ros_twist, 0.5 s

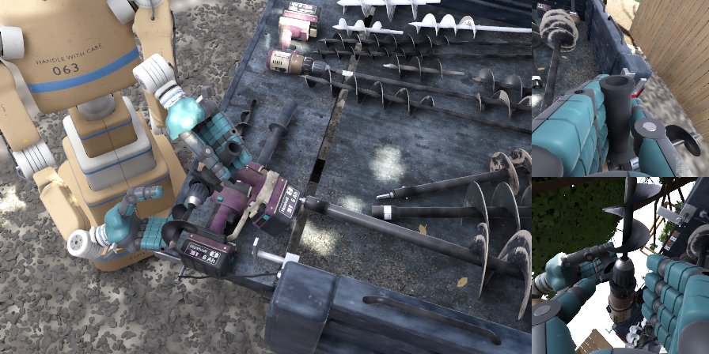R 625 44 277, 24 84 49, 57 29 -77, 74, tips 0 -51 180, 43 48 184, 14 48 184, -14 48 184, -43 48 184. L 642 199 411, 87 27 -42, 43 -84 34, 21, tips 0 23 194, 43 -24 197, 14 -24 197, -14 -24 197, -43 -24 197. Camera 1325 -66 1581, -44 25 -86, 45 89 2

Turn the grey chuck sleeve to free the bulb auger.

right_twist: {linear: {x: 0.022, y: 0.060, z: 0.008}, angular: {x: 0.05, y: -0.41, z: -0.02}}
right_gripper: {position: 0.059}
right_thumb: {thumb_x: 0.000, thumb_y: 0.016, thumb_z: -0.002}
right_index: {index_x: 0.000, index_y: -0.009, index_z: -0.001}
right_middle: {middle_x: 0.000, middle_y: -0.009, middle_z: -0.001}
right_ring: {ring_x: 0.000, ring_y: -0.009, ring_z: -0.001}
right_little: {little_x: 0.000, little_y: -0.009, little_z: -0.001}
left_twist: {linear: {x: 0.001, y: 0.001, z: 0.000}, angular: {x: 0.00, y: 0.00, z: 0.00}}
left_gripper: {position: 0.007}
left_thumb: {thumb_x: 0.000, thumb_y: 0.000, thumb_z: 0.000}
left_index: {index_x: 0.000, index_y: 0.000, index_z: 0.000}
left_middle: {middle_x: 0.000, middle_y: 0.000, middle_z: 0.000}
left_ring: {ring_x: 0.000, ring_y: 0.000, ring_z: 0.000}
left_little: {little_x: 0.000, little_y: 0.000, little_z: 0.000}
